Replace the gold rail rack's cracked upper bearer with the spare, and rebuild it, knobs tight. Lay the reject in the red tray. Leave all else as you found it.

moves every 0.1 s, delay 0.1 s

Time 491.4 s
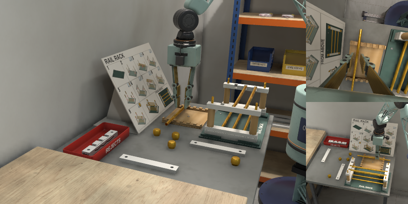C518 R535613594501600500592499462027e608438610

hold
R500506499
R500511499
R500513499
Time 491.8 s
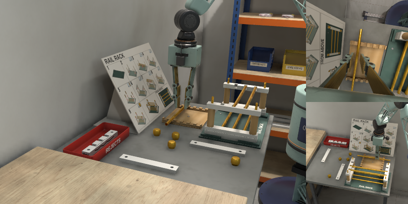C518 R535615594500600500592500462027e608439609

R500509500500500500473
R500505500
R500503500
hold
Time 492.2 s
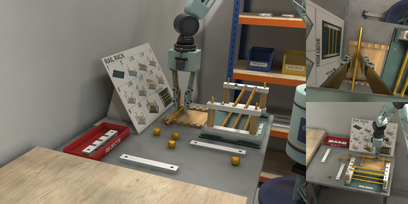C518 R535618594500600500592500462011e606440609

hold
hold
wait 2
R500491500
R500480500
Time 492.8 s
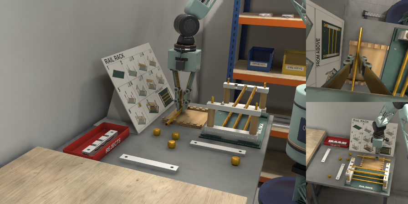C518 R535618594500600500592500462010e606440609

R500467500
R500461500
R500459500
R500464500
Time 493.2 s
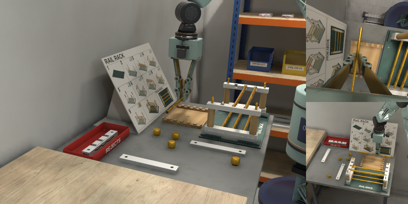C518 R535602594499600500592501462010e616432611

R500474500
R500484500
R499493500
hold
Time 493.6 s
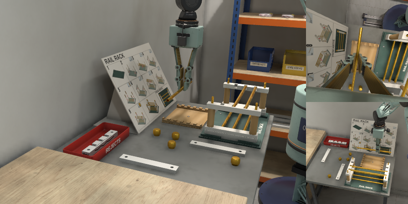C518 R535594594500600500592500462010e620429612

hold
hold
R503493498
R508485496
R519477491
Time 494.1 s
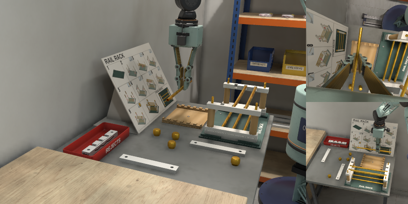C518 R536592593500600500592500462010e623428612

R530475485
R539476481
R544480478
R546486477
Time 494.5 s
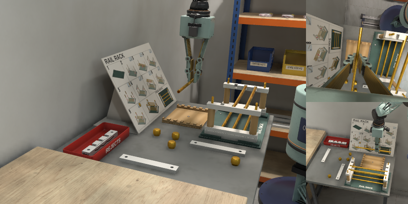C518 R549582587498600500592502461010e639419611

R548489476
R548495476
R548501477
R541512480
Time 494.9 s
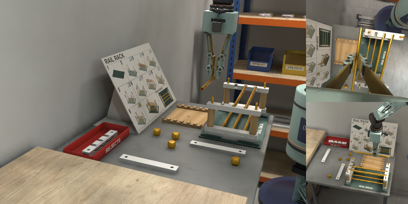C518 R570578579498600501592502462010e654413609

R531520484
R518522491
R508518497
R501510500
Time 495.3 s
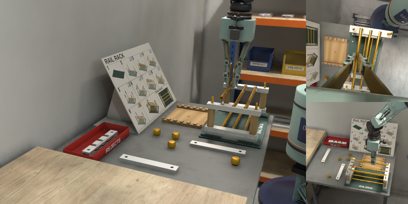C518 R581586574499600501592501462010e654414606

R500505500
R500500500
hold
hold
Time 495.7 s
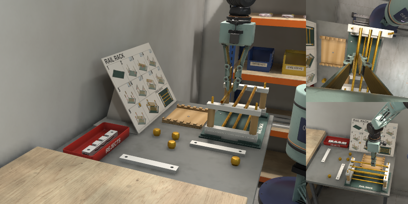C518 R581587574500600500592500462010e652414606

hold
R501502500498500501500
R501504501497500502500
R500505501496500502500
R499505501497500502500
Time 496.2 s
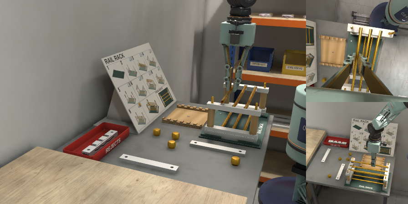C518 R582589574499600497592500462010e653414607

R500505501498500501500
R501503501
R501501501
R501500502
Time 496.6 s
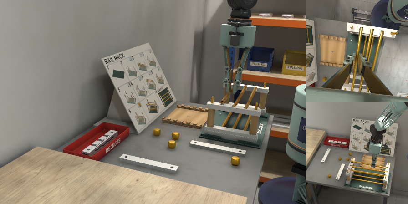C518 R582590574498600495592500462010e652414608

R500501501501500499500
R500503500502500499500
R499504499503500499500
R500503500503500499500
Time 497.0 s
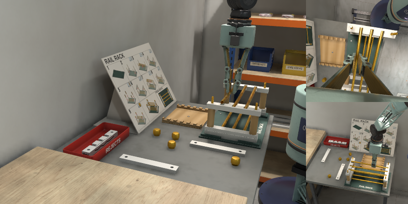C518 R582591575499600497592500462010e651415606

R500503500502500499500
R500503500502500499500
hold
hold
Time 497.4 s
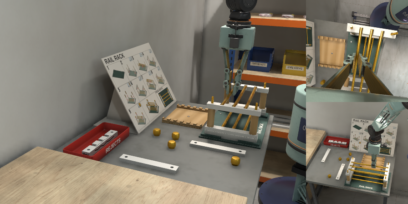C518 R582592575500600500592500462010e650416605

hold
hold
hold
hold
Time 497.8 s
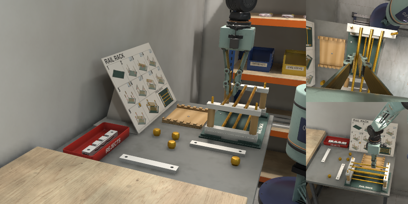C518 R582592575500600500592500462010e649416605

hold
hold
hold
hold
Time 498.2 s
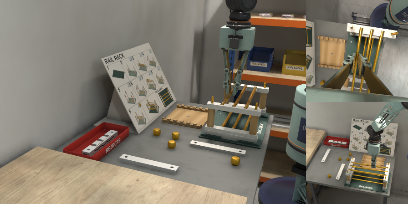C518 R582592575500600500592500462010e649416605

hold
R500501499500500500514
hold
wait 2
R500496500
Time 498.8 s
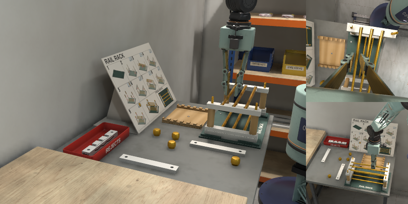C518 R582592574500600500592500462024e649416605

R500488500
R497479498500501500520
R492472492500505500500
R483472482500509500500
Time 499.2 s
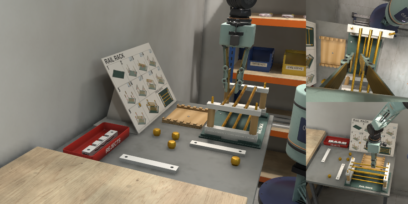C518 R581586574500600500592500460025e654414606

R473478470500512499500
R464487462500514499500
R461494459500516500500
R461498459500518500500
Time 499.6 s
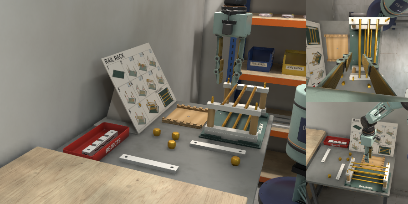C518 R572578563500600500585500447044e651416602

R460502458499519501500
R460505458499520501500
R461507459499521501500
R460509458498521502500
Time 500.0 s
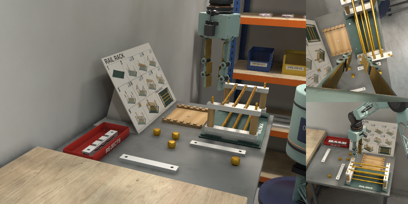C518 R555578543501600502564501423044e635426588

R461511459498521502500
R462511460499522502500
R461513459499522502500
R462514459499522502500
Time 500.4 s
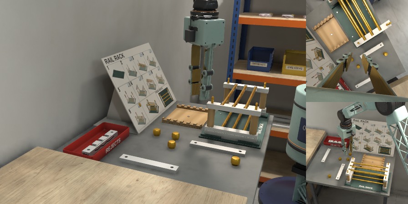C518 R540582525502600502538501407044e622438576

R462515460498522502500
R461518459498521502500
R462519460498520503500
R463521460499520503500
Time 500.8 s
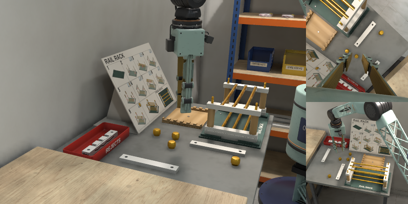C518 R525588508502600502508501400044e610454564

R463523461499520502500
R463526462498518502500
R465530464498517502500
R469532467498515503500
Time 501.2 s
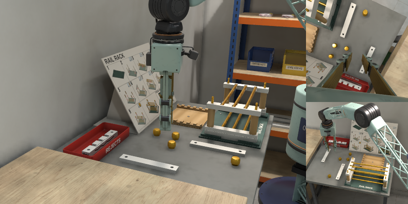C518 R511597491502600502480502402044e598474552

R474537471499513503500
R481534480499510503500
R489528489498507502500
R496518497
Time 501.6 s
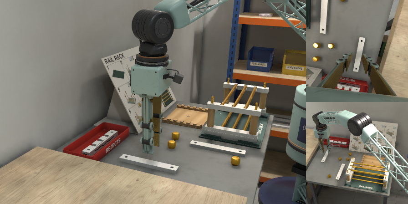C518 R502611480502600502464503407044e591491545

R499508499498501502500
hold
hold
hold
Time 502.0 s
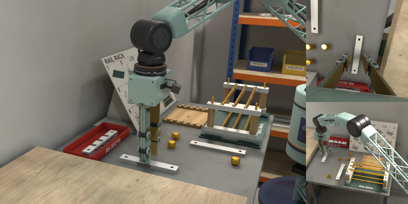C518 R502614480500600500462500408044e591490545

R499508501
R499514501
R499516501
R500511500500500500471
